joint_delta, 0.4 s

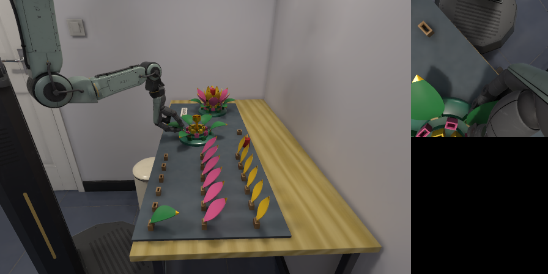R joints -5 -13 109 -4 -83 -147, 449 -26 67, 70 -32 -64, -55 34 -77, 4, tips 19 43 149, 31 66 150, 8 65 150, -13 52 68. Torso joints 760. Base. Camera -52 -815 509, 56 68 -47, 77 -64 0

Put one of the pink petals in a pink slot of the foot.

R477499520507454588517t500493500i500510500m500511500r500497511 B500500500
